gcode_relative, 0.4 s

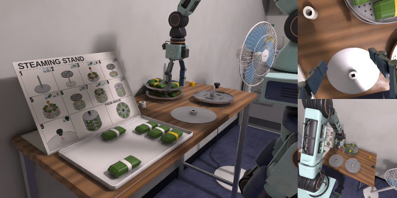R 473 9 116, 1 0 -100, -9 -100 0, 99. Base. Camera 11 917 379, 53 -79 -31, -83 -56 1

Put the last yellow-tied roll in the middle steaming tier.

G91 G1 X-40.4 Y81.7 Z-9.1 A-0.1 B-0.1 C0.2 S99.0
